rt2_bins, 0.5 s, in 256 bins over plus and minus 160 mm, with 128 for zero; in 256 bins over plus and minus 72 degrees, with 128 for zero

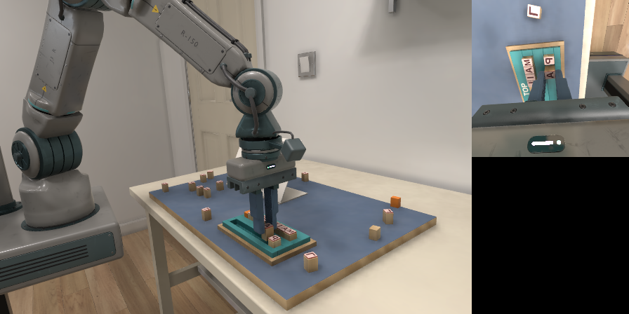R 377 -395 66, 0 0 -100, -100 -6 0, 16. Base. Camera 109 -812 299, 46 86 -22, 87 -48 -7

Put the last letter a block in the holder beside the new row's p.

0 128 125 119 128 128 128 255 128 128 128
